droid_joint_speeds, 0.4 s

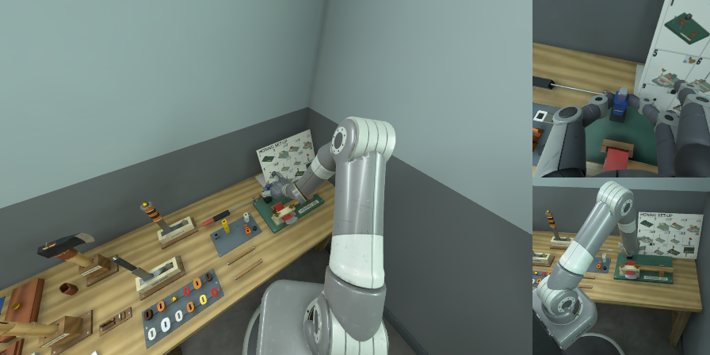R joints 3 44 13 119 -36 -38 104, 657 218 151, 55 55 -62, 73 -68 4, 17, tips 0 -21 174, 30 96 176, 0 19 177, -30 94 176. Torso joints 807. Base. Camera 20 165 916, 68 7 -73, 10 -99 0

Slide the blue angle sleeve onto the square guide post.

[-0.01, 0.14, -0.02, -0.05, 0.09, -0.08, -0.09, 0.99, 0.000, 0.000, 0.000, 0.000, 0.000, 0.000, 0.000, 0.000, 0.000, 0.000, 0.000, 0.000, 0.000, 0.000, 0.000, 0.000]
